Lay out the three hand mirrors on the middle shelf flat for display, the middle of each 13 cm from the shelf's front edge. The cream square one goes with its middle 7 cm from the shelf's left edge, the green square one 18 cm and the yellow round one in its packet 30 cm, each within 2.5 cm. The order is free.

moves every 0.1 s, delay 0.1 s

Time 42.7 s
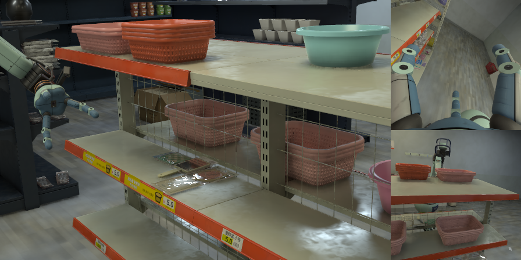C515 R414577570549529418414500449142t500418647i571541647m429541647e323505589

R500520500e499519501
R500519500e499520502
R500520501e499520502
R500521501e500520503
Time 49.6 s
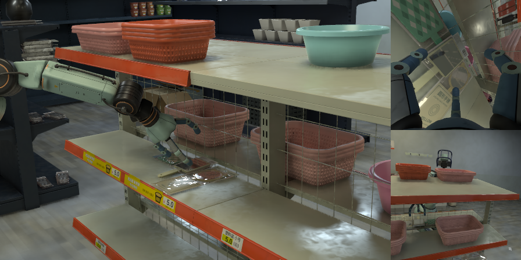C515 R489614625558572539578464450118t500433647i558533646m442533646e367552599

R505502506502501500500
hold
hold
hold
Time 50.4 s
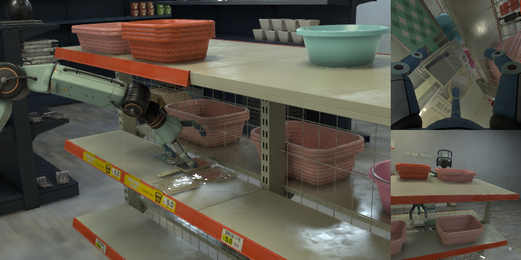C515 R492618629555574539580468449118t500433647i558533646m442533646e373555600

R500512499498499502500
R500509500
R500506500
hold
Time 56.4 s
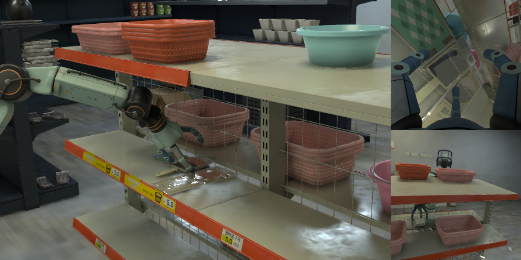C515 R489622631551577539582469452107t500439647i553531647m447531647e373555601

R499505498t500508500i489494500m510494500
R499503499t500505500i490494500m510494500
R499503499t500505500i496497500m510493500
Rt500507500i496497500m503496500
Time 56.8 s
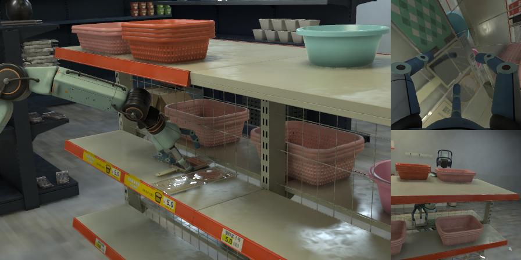C515 R489623631552577538582468452088t500445647i542524647m456528646e372555601

R500503499t500509500m499498500
Rt500500501i497498500m502496500
R501500500t500500501i493496499m507493499
R501497500i493496499m508492499
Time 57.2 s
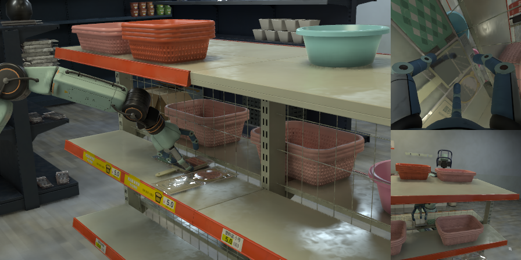C515 R489623630552577538582468452081t500449647i538522646m457528646e372555601

R500493500t500502499
R500488500
R500488500
R500490500
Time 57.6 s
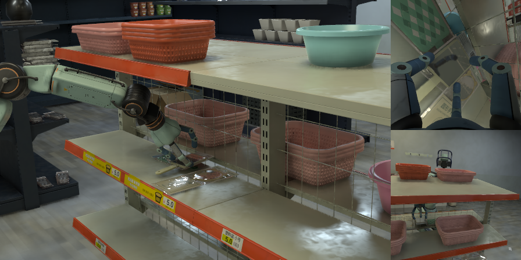C515 R489619630552577538582468453078t500446646i533519646m459526646e371554600

R500494500
hold
hold
R496500505
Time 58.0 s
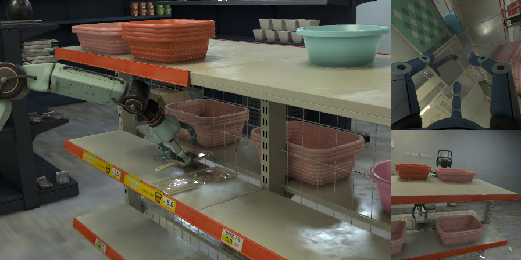C515 R489617630552577538582467453078t500446646i533519646m459526646e371554600

R492500511
R486500519500500501500
R482500525
R477500531
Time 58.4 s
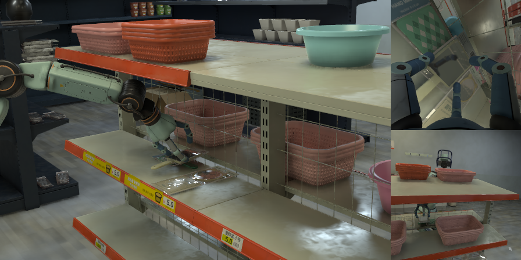C515 R483617638552577538582468452078t500446646i533519646m459526646e366552603

R472500536500500501500
R469500540
R468500542499499502500
R469500542
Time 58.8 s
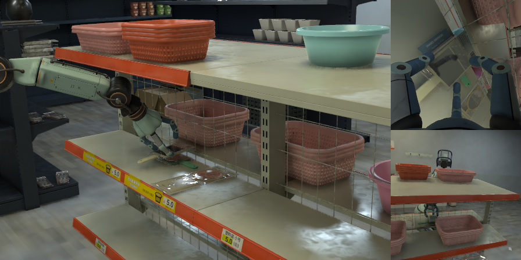C515 R470617654551578537583469453078t500446646i533519646m459526646e357549607

R469500543
R468500543500500501500
R468500542
R469500541500499502500
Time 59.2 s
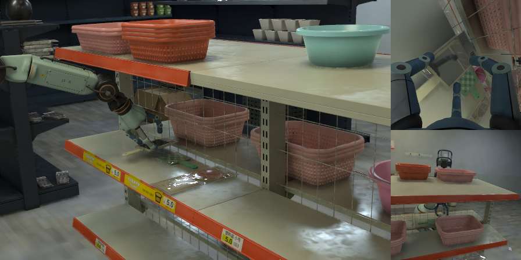C515 R455618673550579537583469453078t500446646i533519646m459526646e349548611

R469499542
R468500543
R468500542500500501500
R469500542500500502500
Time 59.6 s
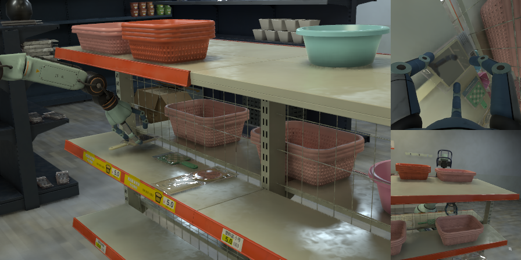C515 R441618691548579537584471454078t500446646i533519646m459526646e345548614

R469501542
R469501542500499501500
R469501541500499501500
R469503542
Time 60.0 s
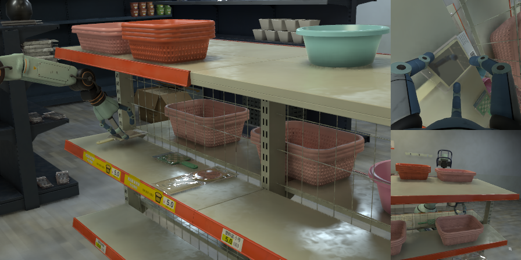C515 R427618710547580537584472454078t500446646i533519646m459526646e344550620

R470505540500500501500
R473507536
R478508530
R483508522
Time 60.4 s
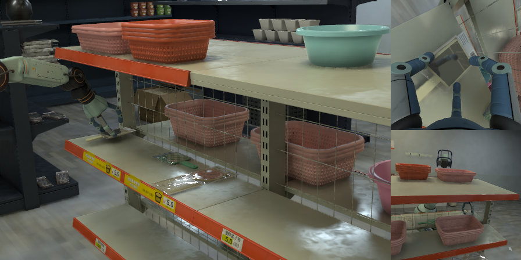C515 R416620724546581536584472454078t500446646i533519646m459526646e344554626

R487508516
R493509509
R497509504
R500506500
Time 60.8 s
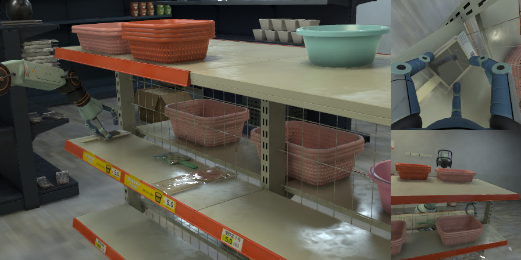C515 R411624730546581537585473454077t500446646i533519646m459527646e343557631

hold
hold
R502499500m505494500
R504494500t500499501i506504501m500497500
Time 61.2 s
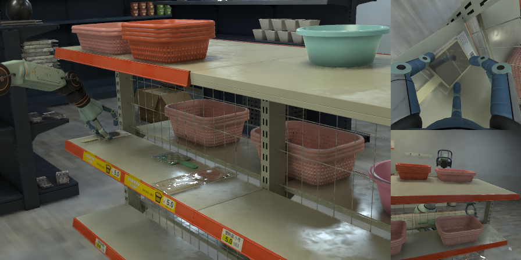C515 R411624730546581537585473454077t500447646i533519646m459527646e343557631

R505489496500499500500t500492501i517510502m490502501
R506485489500498500500t500487500i523514501m484507500
R510488475500496500500i519511500m485508500
R514494464501494501500
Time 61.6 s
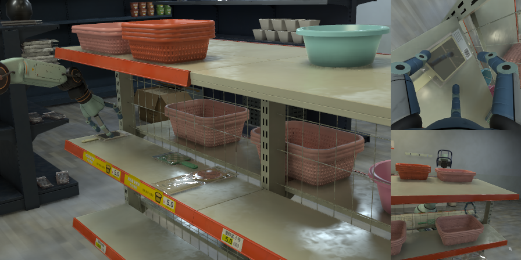C515 R414619725544581538586473457111t500435647i554531648m446532647e343554626

R517496455502492501500
R518497451501491501500
R518497451501491501500
R520498453501491501500
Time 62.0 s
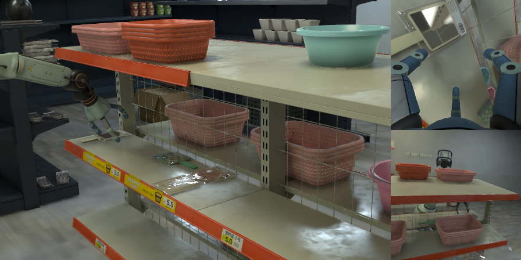C515 R422618704538580546591475468117t500433646i558533647m443533647e341547614

R523498454501491501500
R526498456502491501500
R530499457503491501500
R533499459503491500500
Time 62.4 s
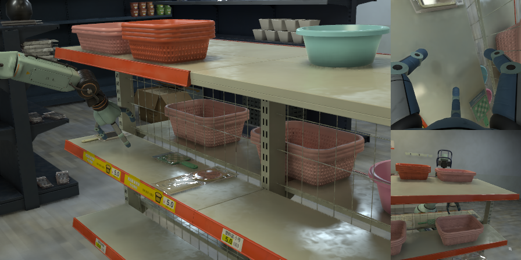C515 R433617685530579553595478479117t500433646i558533647m443533647e343545609

R536499462503491499500
R538499463503491499500
R539499465503491500500
R540499467503492500500
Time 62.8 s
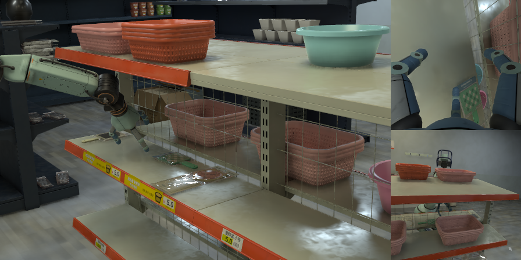C515 R450616669522576561597478492117t500433646i558533647m443533647e355548607

R542500469503492500500
R543501470502492500500
R544501471502492501500
R544500473501492501500
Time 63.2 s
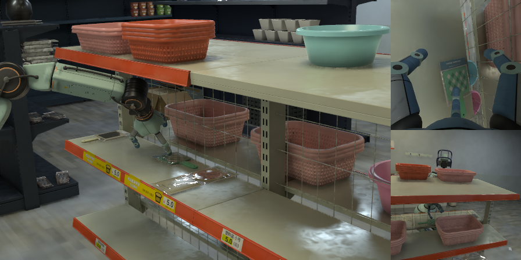C515 R469616656513574565598479503117t500433646i558533647m443533647e375558603

R540501476501493501500
R534501481500494501500
R526501487498495501500
R518501492495496501500
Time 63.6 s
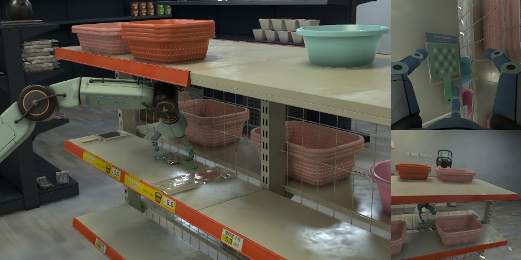C515 R484617648505576565597482513117t500433646i558533647m443533647e394574597

R509500497496498501500
hold
hold
hold
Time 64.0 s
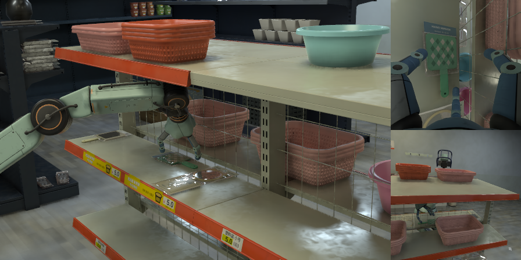C515 R486617647503578562597483516117t500433646i558533647m443533647e398579596

hold
R500506501
R499511501
R495510499500501500500
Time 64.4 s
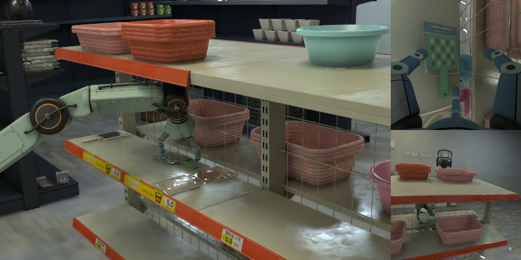C515 R486619647503578563597483516117t500433646i558533647m443533647e398578597

R489507494500503500500
R483502489500505500500
R477500486500506500500
R473500487499507500500
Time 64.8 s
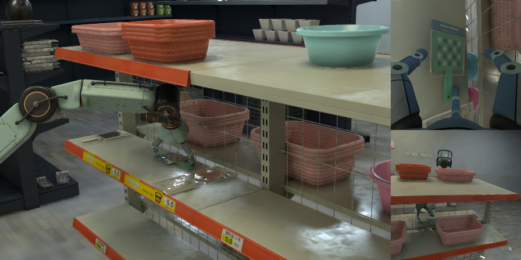C515 R479621643508577563598483509117t500433646i558533647m443534647e388567597

R471500489499507500500
R470500493499507501500
R469500496499508501500
R469500500499508501500
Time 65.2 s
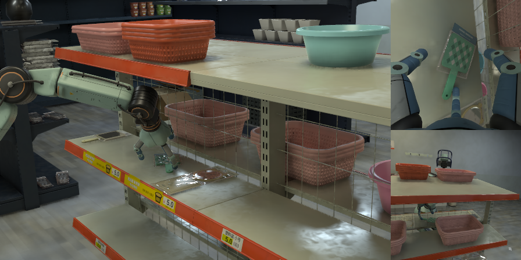C515 R466621639515578561599483498117t500433646i558533647m443534647e372554599

R469500503499508501500
R470500506499507501500
R471500509499507500500
R475500510499506500500
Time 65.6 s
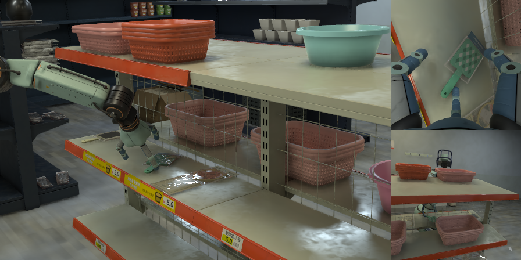C515 R453621641522578558598483486118t500433646i558533647m443534647e357547601

R481499509500505501500
R493493505500503501500
R505488502499501499500
R517490507497500497500
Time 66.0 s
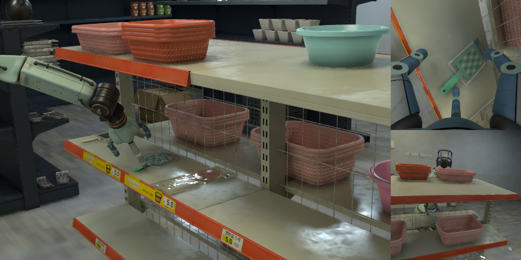C515 R449618643525579556597483482118t500433646i558533647m443534647e351545601

R526495514496500495500
R528500517495500494500
R526502516496500493500
R520502513497500494500
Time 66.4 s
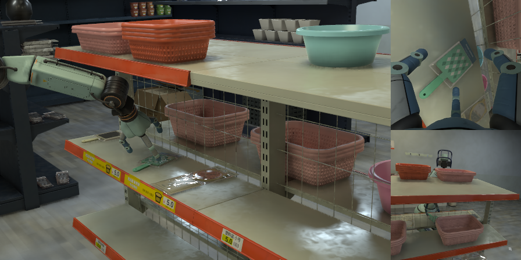C515 R461618650531580551595474483118t500433646i558533647m443534647e358548604

R514501509498500496500
R507500505499500498500
hold
R500500500
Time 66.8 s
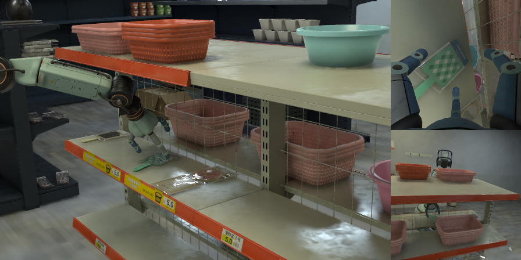C515 R465618653534580550594470484118t500433646i558533647m443534647e360550605

hold
R500501500
R500505498
R499509496
R499511497
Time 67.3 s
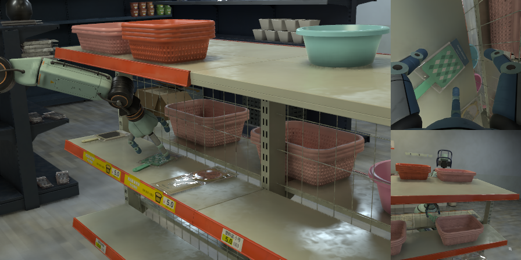C515 R465619652534580550594470484118t500433646i558533647m443534647e360550605

R500511498
R500510499
R500508499
R500505500
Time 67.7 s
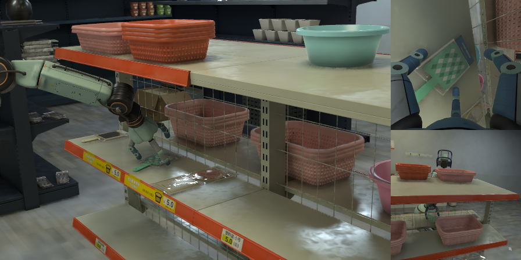C515 R465624651534580550594470484117t500433646i558533647m443534647e361550605

Rm498499500
hold
hold
R500505499t500507501i496498500m503495500
R499506498t500512501i491495500m509493500
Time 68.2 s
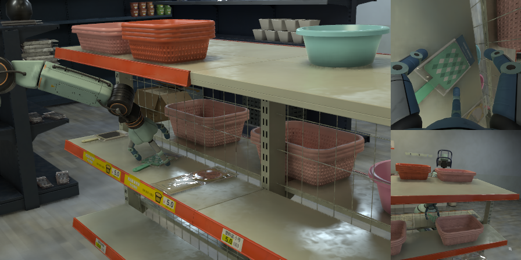C515 R464624651534580550594470484116t500434646i557533647m444535647e361550605

R499506498t500512500i491495500m509492500
R500506498i491495500m509492500
R500505499t500504500i490494500m509492500
R500505499t500504500i490494499m508493500
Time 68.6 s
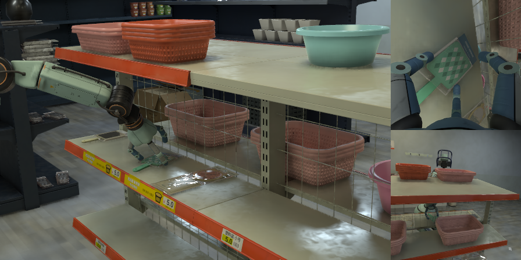C515 R464625650534580550594470484094t500445646i547527647m453530646e361550605

Rt500506500i496498499m503495500
Rt500508500i497498500m499497500
R501502500t500498500i498499500m501496500
R500498500t500499501i493496500m505493500
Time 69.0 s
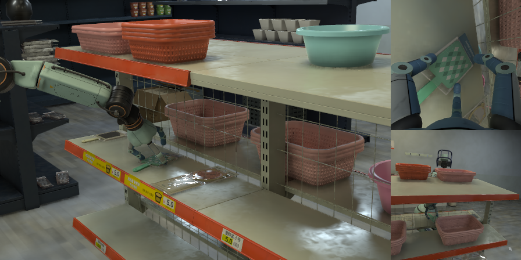C515 R464625650534580550594470484082t500450646i540523646m457528646e360550605

R500494500t500501500i492495499m508492499
R500490500
R500489500i497498499
R500491500t500504500
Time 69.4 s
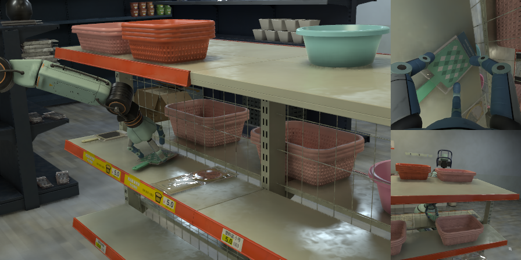C515 R464621650534580550594470484077t500446646i532518646m459526646e359549604

R500495500
hold
hold
R497500506500501500500
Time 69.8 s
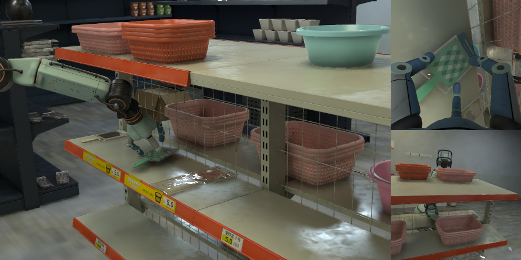C515 R464620650534580550594470484077t500446646i532518645m459526646e359549604

R492500512500502500500
R487500519500504501500
R484500526500505501500
R479500533500507501500
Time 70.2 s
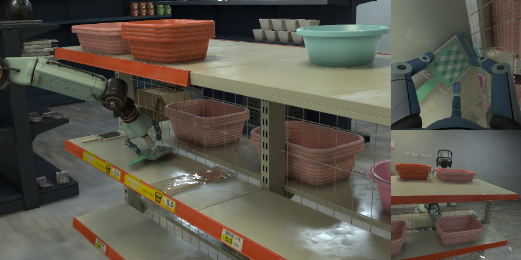C515 R459620658536580548593470479077t500446646i532518645m459526646e355548606

R475500538500508501500
R472499543500509501500
R471500545500509501500
R472501545500509501500
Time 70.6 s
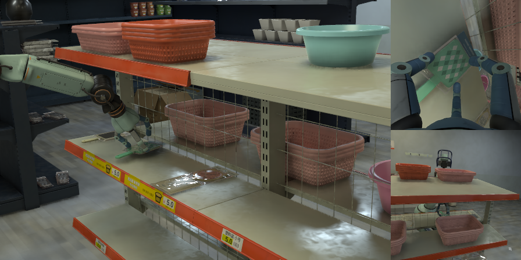C515 R447620676541581543590472467077t500446646i532518645m459526646e347547610

R472500545500509501500
R472501544500509501500
R473502541501508500500
R476503537501506500500
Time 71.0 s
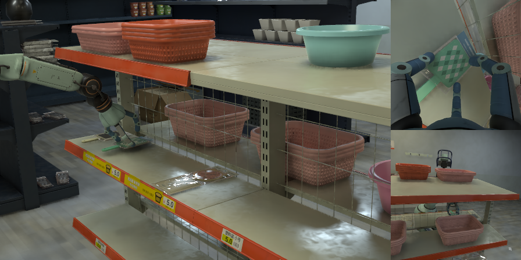C515 R434621694546581537585472455077t500446646i532518645m459526646e344548614

R480503531501505500500
R485504523
R490505516500502501500
R494507509
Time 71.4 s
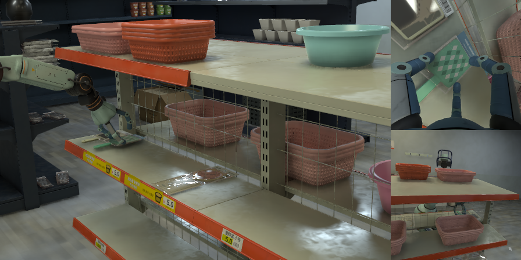C515 R427622705547581535583473451077t500446646i532518645m459526646e343550619

R498509504
hold
hold
R500502500
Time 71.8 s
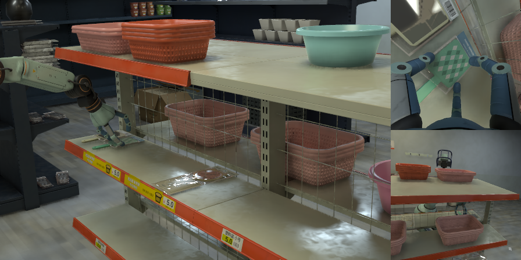C515 R426624706547581535583473450076t500447646i532518645m460527646e344550620

hold
Rm505494500
R502499501t500498501i507504502m499497501
R503495501t500488501i520512502m487504501
R505489497t500485500i528516501m480509500
R508485490t500485499i523513499m482510499
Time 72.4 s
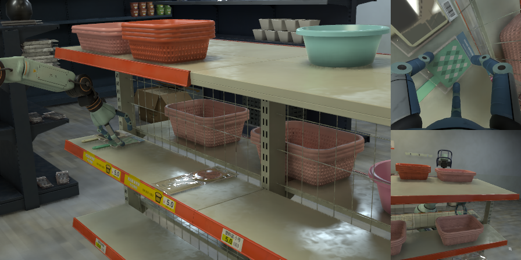C515 R427623706547581535583473451095t500439647i544525648m453528648e344550619

R514488478500501499500m489506499
R521494468i505503499
R525497462
R527498459
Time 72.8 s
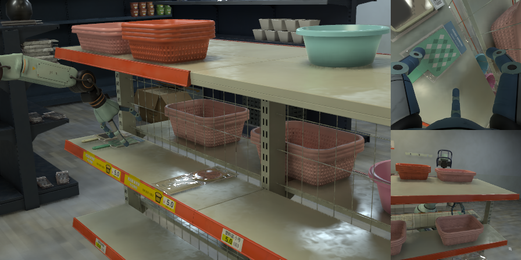C515 R435619696548581535582473450127t500428646i562535647m438536647e344548615

R528498458500499499500
R528498457
R528498458
R529499458
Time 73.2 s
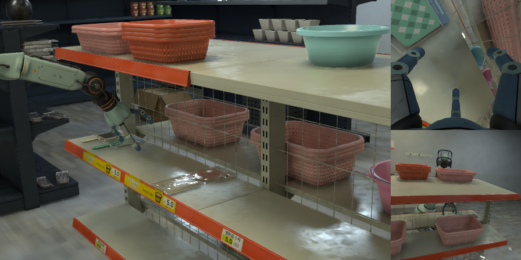C515 R447618677548580535582472451128t500428646i562536647m438536647e346546610

R530499460500501499500
R531499460500500498500
R533499460500500498500
R533500462
